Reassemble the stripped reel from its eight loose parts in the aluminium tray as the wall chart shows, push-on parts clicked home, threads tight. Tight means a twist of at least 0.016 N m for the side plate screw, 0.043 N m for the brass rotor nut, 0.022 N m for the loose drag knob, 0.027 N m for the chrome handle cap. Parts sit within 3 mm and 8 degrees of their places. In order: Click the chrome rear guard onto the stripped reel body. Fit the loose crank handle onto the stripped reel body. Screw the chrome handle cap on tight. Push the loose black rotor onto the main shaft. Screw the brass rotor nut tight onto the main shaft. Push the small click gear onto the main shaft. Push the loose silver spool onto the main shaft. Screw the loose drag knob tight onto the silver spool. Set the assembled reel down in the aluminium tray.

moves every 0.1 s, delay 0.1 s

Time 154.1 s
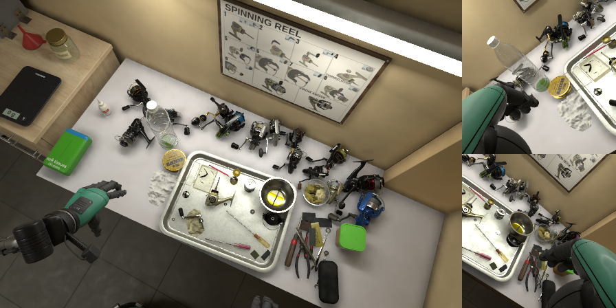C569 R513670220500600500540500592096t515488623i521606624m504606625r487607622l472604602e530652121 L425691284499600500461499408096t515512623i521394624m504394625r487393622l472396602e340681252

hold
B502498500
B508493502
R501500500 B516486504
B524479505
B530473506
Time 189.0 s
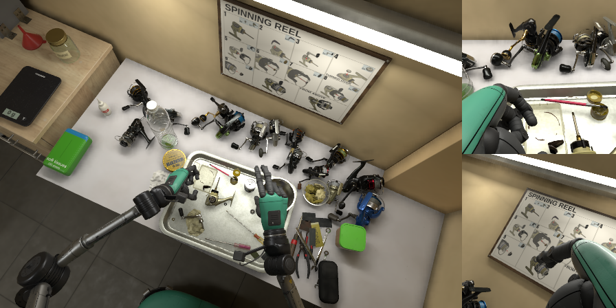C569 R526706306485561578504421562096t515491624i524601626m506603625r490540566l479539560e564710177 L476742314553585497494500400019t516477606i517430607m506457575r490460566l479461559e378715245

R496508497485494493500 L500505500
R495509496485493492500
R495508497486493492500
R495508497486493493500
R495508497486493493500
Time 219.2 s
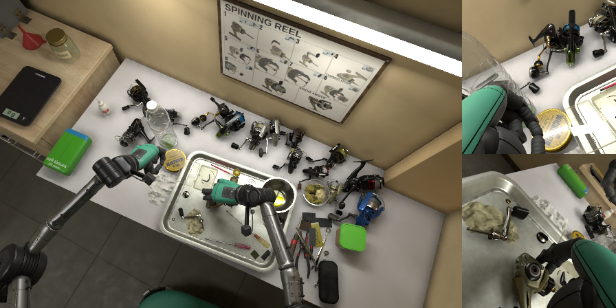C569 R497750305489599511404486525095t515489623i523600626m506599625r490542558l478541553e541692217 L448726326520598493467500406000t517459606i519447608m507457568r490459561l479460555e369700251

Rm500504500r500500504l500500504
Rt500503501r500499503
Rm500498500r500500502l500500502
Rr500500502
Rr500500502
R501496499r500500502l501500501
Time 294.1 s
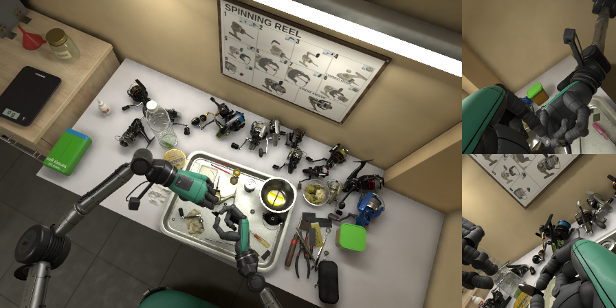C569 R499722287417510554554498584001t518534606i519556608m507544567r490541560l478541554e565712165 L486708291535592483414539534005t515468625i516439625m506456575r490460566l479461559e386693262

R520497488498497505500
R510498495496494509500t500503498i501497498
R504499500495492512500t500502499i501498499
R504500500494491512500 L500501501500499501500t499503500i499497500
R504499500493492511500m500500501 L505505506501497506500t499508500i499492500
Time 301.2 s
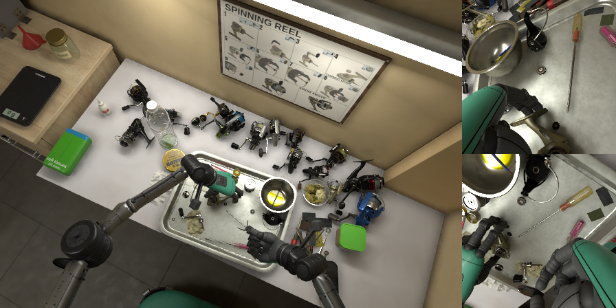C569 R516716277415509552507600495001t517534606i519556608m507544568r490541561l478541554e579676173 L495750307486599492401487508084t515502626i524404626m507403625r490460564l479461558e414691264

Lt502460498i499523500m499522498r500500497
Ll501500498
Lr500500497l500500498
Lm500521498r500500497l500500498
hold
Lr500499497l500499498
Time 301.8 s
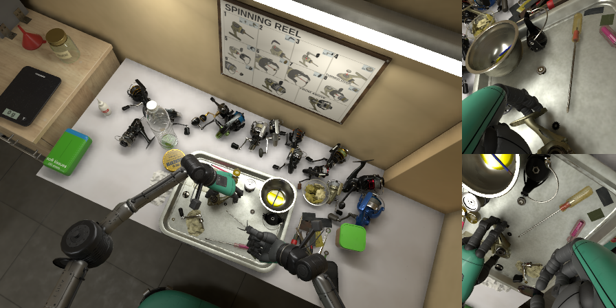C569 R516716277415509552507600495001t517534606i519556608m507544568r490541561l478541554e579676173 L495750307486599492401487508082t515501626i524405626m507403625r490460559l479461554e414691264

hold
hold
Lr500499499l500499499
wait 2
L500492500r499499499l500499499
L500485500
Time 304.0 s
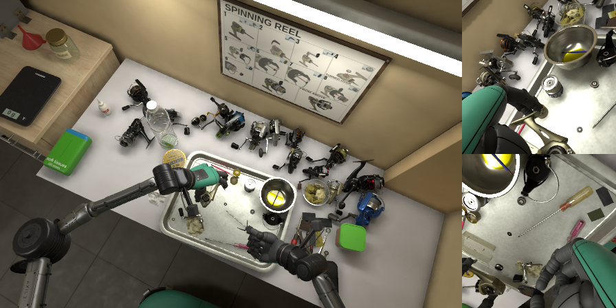C569 R516716277415509552507600495001t517534606i519556608m507544568r490541561l478541554e579676173 L487727306505599487419496441082t515501626i524405626m507403625r490458556l478458551e388686264

L492486499499483498500
L492486499499482498500
L491486499499482498500
L492486499499482498500
L492486499499482498500e492493499
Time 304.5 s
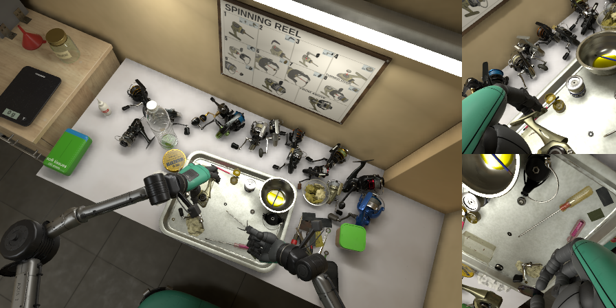C569 R516716277415509552507600495001t517534606i519556608m507544568r490541561l478541554e579676173 L483721306513599488441498419082t515501626i524405626m507403625r490458556l478458551e383684264

L492486498500482497500
L492487499500484498500
L495492499500490499500
hold
L500499499500499500500
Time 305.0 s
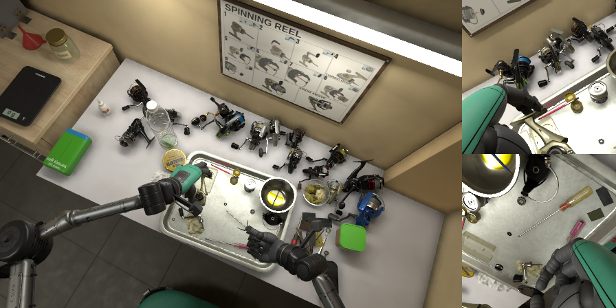C569 R516716277415509552507600495001t517534606i519556608m507544568r490541561l478541554e579676173 L480716306518598492460500408082t515501626i524405626m507403625r490458556l478458551e381682263

hold
hold
L500499500
R493500503500500502500
R480500508500500505500
R470500513500501507500
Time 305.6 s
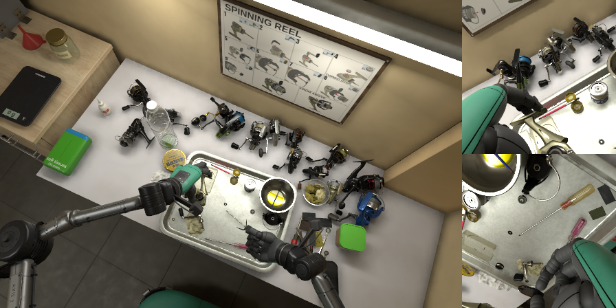C569 R513716279415506552504600495001t517534606i519556608m507544568r490541561l478541554e578677175 L481716305518598492460500408082t515501626i524405626m507403625r490458556l478458551e381682263

R467501514500501508500
R468501514500501508500
R470501513500501508500e492506519
R473500512500501506500
R478499510
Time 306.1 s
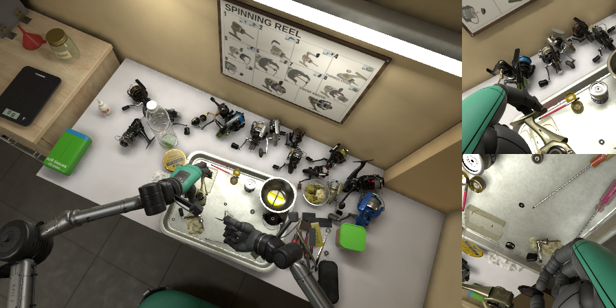C569 R497716286415495553491599495001t517534606i519556608m507544568r490541561l478541554e574681185 L481716306518598492460500408082t515501626i524405626m507403625r490458556l478458551e381682263

R482500509
R486500508
R487500508 Lt501461499r500499500
R488499508
R490499506
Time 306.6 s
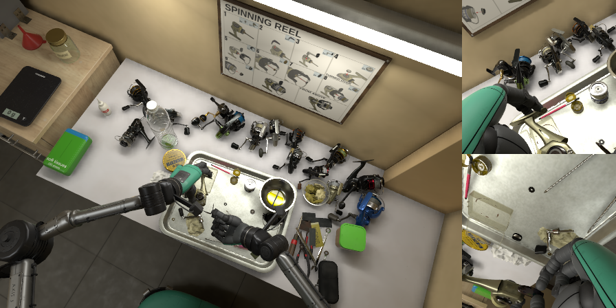C569 R489716290415494553490599495001t517534606i519556608m507544568r490541561l478541554e570682192 L481716306518598492460500408082t515501626i524405626m507403625r490457556l478458551e381682263

R495500503
hold
hold
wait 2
R498499501501502499500
R497499503501505499500
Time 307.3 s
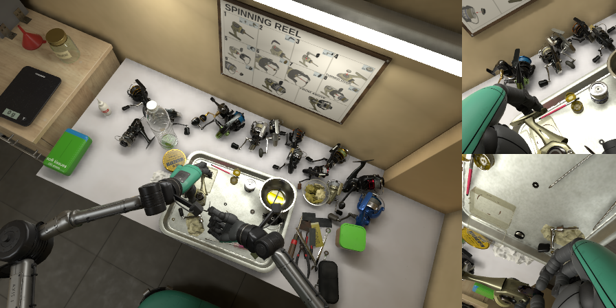C569 R488716291416495553490599495001t517534606i519556608m507544568r490541561l478541554e570681193 L481716306518598492460500408082t515501626i524405626m507404625r490457556l478458551e381682263

R496499504500506498500
R496499503500505498500
R496499503500503499500
R497500502
R498500503
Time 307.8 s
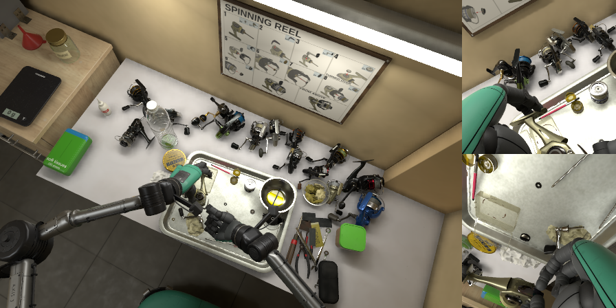C569 R486716293420496559492600496001t517534606i519556608m507544568r490541561l478541554e569679195 L480716306518598492460500408082t515501626i524405626m507404625r490457556l478458551e381682263

hold
R499499501 Lt503461499i498522500m499521499
hold
hold
hold
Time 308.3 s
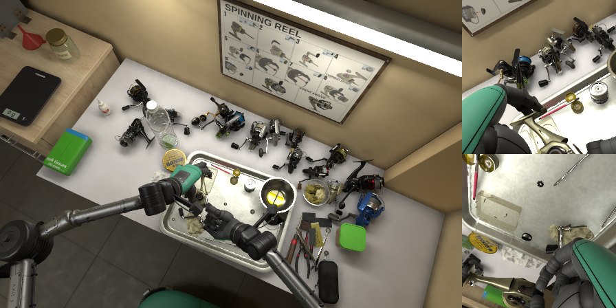C569 R486716294420496560492600496001t517534606i519556608m507544568r490541561l478541554e569679196 L481716306518598492460500408082t516501626i523405626m506404626r490457556l478458551e381682263

R499501500
hold
R500502500
R500502500
R500503500 Lt501461499
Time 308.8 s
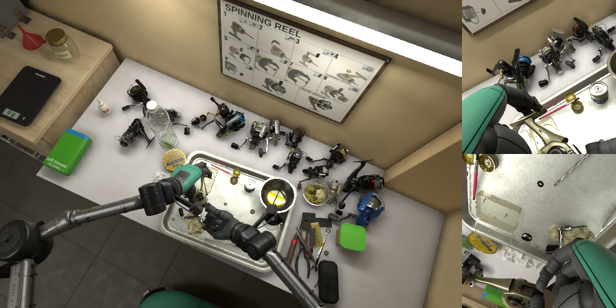C569 R486717294420496559492600496001t517534607i519556608m507544568r490541561l478541554e569679196 L480716306518598492460500408082t516501626i523405626m506404626r490457556l478458551e381682263

hold
R500502499
hold
hold
R500500500 Lt500461499
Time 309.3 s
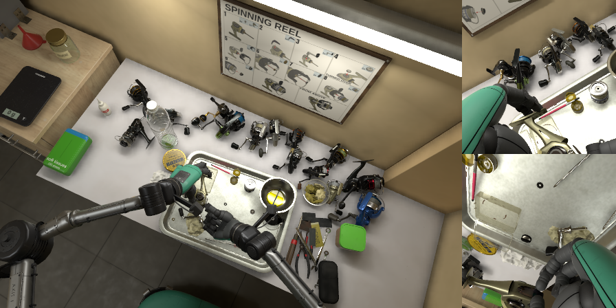C569 R486718294420496560492600496001t517534607i519555608m507544568r490541561l478541554e568680196 L481716306518598492460500408082t516502626i523406626m506404626r490457556l478458551e381682263

hold
hold
R500501499
R500502499
R501503499t502504498
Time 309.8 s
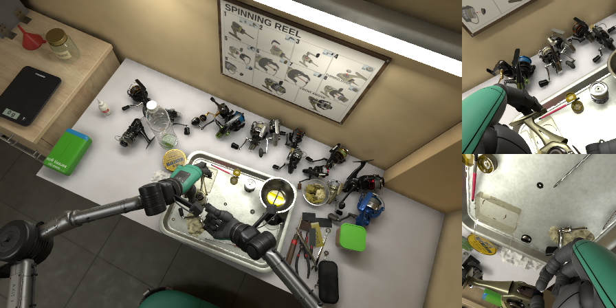C569 R486718294420496560492600496001t517534607i519555608m507544568r490541561l478541554e568680196 L481716306518598492460500408082t515502626i523406626m506404626r490457556l478458551e381682263

Rr500500499
Rt501505497m500500499
Ri500497498m500500498r500501498l501500499
Rt500505497m500500497r500501498l500500498
Rr500501498l500501498
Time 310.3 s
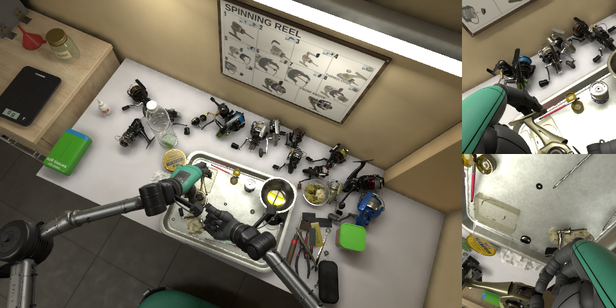C569 R486718294420496559492600496000t518534606i519552606m507544566r490542559l479541554e568680196 L481716306518598493460500408082t514501626i523406626m506404626r490457556l478458551e381682263

Rt500506498i500498500m500501498r500501498l500501498
R500501500498500499500m500501498r499501498 L499499500497500498500
R501500500497501497500 L499500500496500497500
R501500499496501496500t501506498i500499500l500500499 L499500501495500497500
R500500499496500496500t501507497i500498499r500500499 L499499501495500497500
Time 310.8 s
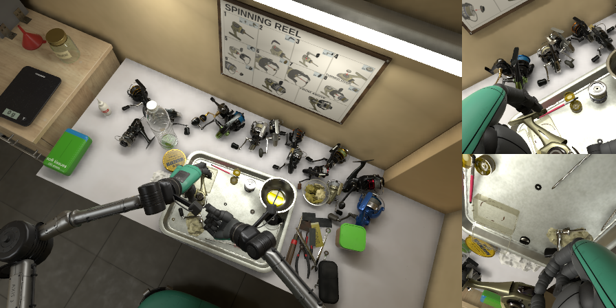C569 R486718294420499560494600494000t517536607i520550606m507545563r490543556l478542551e568678197 L481717305520597490460498408082t514501626i523406626m506404626r490457556l478458551e380683263

L499499500496500497500
R500501500498500499500 L499499500
hold
Ri500498500
R500499500 L500499500500500500500
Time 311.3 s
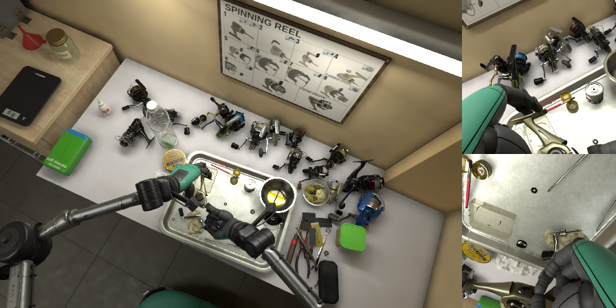C569 R486719294420504560497599490000t517536607i520549606m507545563r490543556l478542551e568677198 L480717306523596486461496408082t514501626i523406626m506404626r490457556l478458551e379683263

hold
Rt501508497i500497499
R500501499
Ri501497498
hold
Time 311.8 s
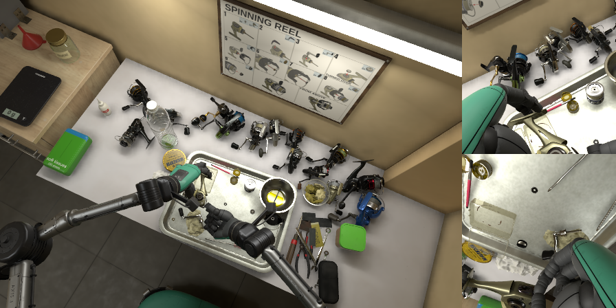C569 R486718294420504560497599490000t517538607i520549607m507545563r490543556l478542551e568677198 L480717306523596487461497408082t513502626i523406626m506404626r490457556l478458551e379683263

Rt501505498i500500499m500500501r500500501l500499501 Lt503462499
Rt501499499i499507500m500499506r500497503l501497503
Rt500494500i498513501m500499509r500498506l501498507
Rt500493501i498512501m500499508r500498509l501499507
Rt500494501m499500505
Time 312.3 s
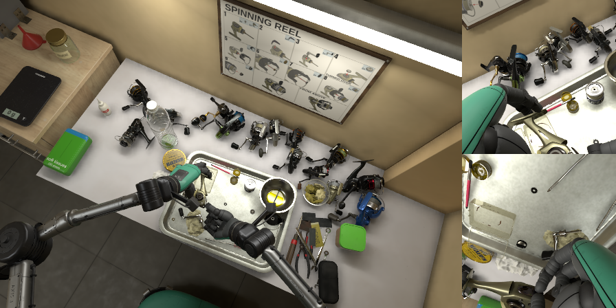C569 R486719294420504560497599489002t517533607i519558607m507544570r490540560l478539555e568677198 L480717306523596487461497408082t513502626i523406626m506404626r490457556l478458551e379683263

Rt500497499i499503500m499500503r500500504
Rt501499498l500500501
Rt501501499m500500501
hold
Rt500501500
hold
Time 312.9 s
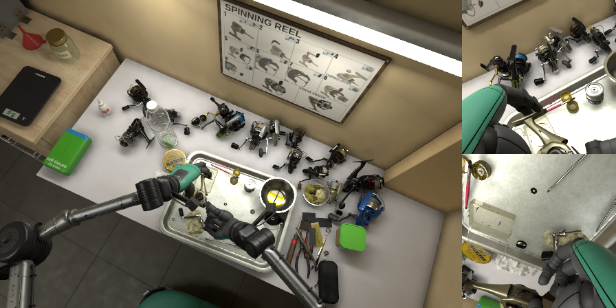C569 R486719294420504560497599490008t518530607i518563608m506543574r490540566l478539559e568677198 L480717306523596486461496408082t514502626i523406626m506404626r490457556l478458551e379683263

hold
R501499499
R503499498
R505500497
R506500496 L500499499
R510500494
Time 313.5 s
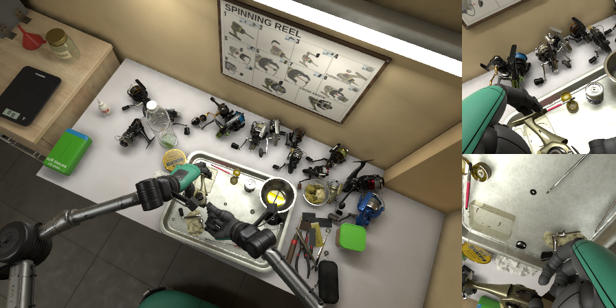C569 R487719294420504560497599490008t518530606i518563608m506543574r490540566l478539559e569677196 L480717306523596486461496408082t514502626i523406626m506404626r490457556l478458551e379683263

R515500491
R518501489
R519501489
R513500492
hold
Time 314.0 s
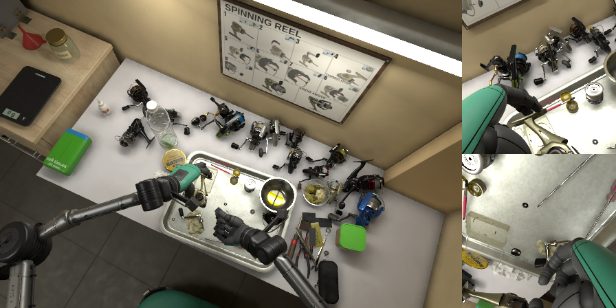C569 R495719289420504560497599490008t518530606i518563608m506543574r490540566l478539559e573678189 L481717306523596486461496408082t514502626i523406626m506404626r490457556l478458551e379683263

Lt503462499
hold
hold
R500500500i500501501
Rt500496505i498507509
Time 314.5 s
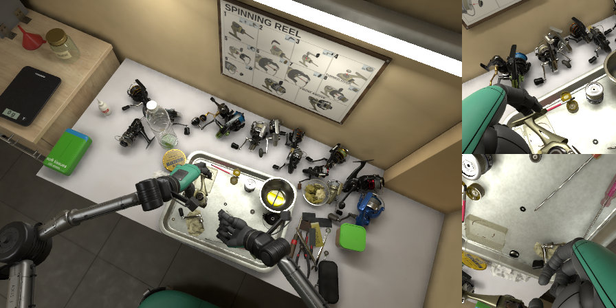C569 R496719289420504560497599490008t518530606i518563608m506543574r490540566l478539559e573678189 L480717306523596486461496408082t515502626i523406626m506404626r490457556l478458551e379683263

Rt500482516i497522517
Rt501467517i497535514
Rt498465510i500530506
Rt498475501
Rt497488499i501508499
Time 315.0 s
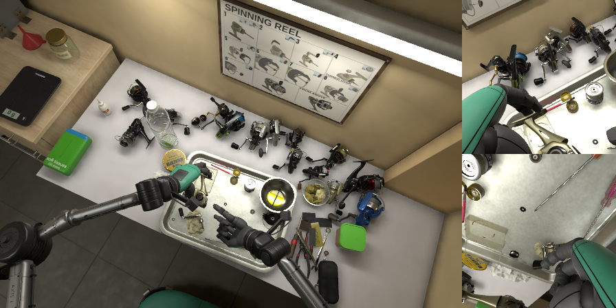C569 R496719289420504560497599490064t517493624i515601624m506543574r490540566l478539559e573678189 L480717306523596486461496408082t515502626i523406626m506404626r490457556l478458551e379683263

hold
hold
R500501501504498503500t500505501i500495501 L500499500501500501500
R500502502508496505500t500511501i500489501 L500498499502500502500
R500504503510494506500t500515501i500489501 L501498499503500502500t501462499
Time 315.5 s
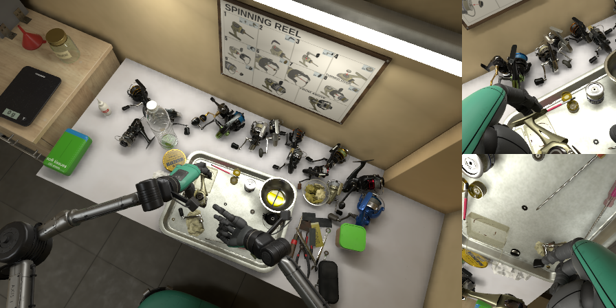C569 R496720289419498558494600494063t515493624i515599625m506543574r490540566l478539559e573681188 L480717306522597488461497408082t515502626i523406626m506404626r490457556l478458551e380683263

R500503504510494507500t500513500i500488500 L501497499503500502500
R500503504510494507500t500512500i500487500 L500498499503500503500
R499503503510494507500t500513500i500487500 L500497499503500503500
R499503503510494506500t500514500i500487500 L500497499503500503500
R499503504510494507500t500511500i500488500 L501497499502500502500
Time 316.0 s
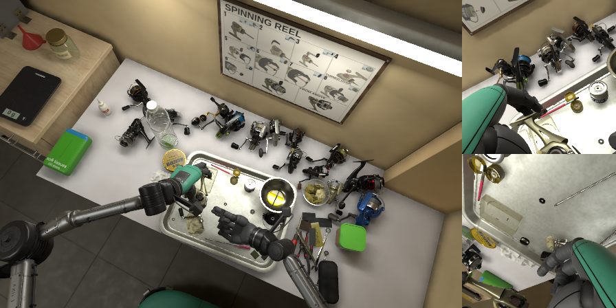C569 R495721291414480547483598510032t515514624i515579625m506543574r490540566l478539559e570692187 L480716306517598493461500408082t515502626i523406626m506404626r490457556l478458551e381682263

R499503504510494507500t500499500i500498500
R500503504510494507500t500504499i500495499m500500498r500500498l501500499 Lt500462499
R499503504510495506500t500501500i500498500m500501500r500500501l501500500
R499502504510495506500t500504500m500500501r500500501
R496500503t500500501i500500501m500500501r500500501l500500501
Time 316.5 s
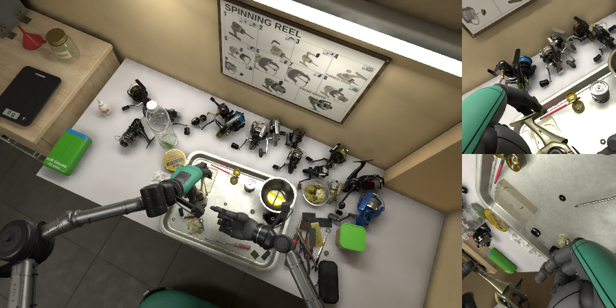C569 R495722292413464534471592524023t515520624i515572625m506544574r490540566l479539559e564702188 L481716305517598494461501408082t514502626i523406626m506404626r490457556l478458551e381682263

R493498502t500505499i500495499m500500499r500500498l500500499
R491496502501500500500t500501500i500499500m500500499r500500499l500500501
R492496502t500506499i500495499m500500499l500500499
R492496503t500499500i500502500m500500501r500500501l500500501e499496506
R492496503t500499500
